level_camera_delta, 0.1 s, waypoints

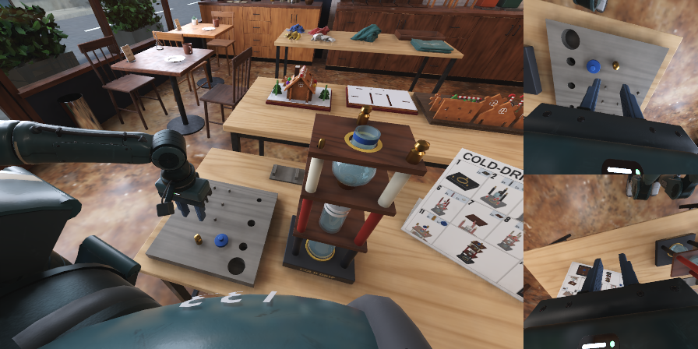R 455 257 22, -1 100 0, -97 -1 26, 30. L -177 460 321, 0 100 0, -96 0 28, 36. Base. Head 27 45. Camera 1358, 0 70 71, 100 0 0

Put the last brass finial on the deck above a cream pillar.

R500500500500500500500 L485578498501499500500 B500500500 E498500
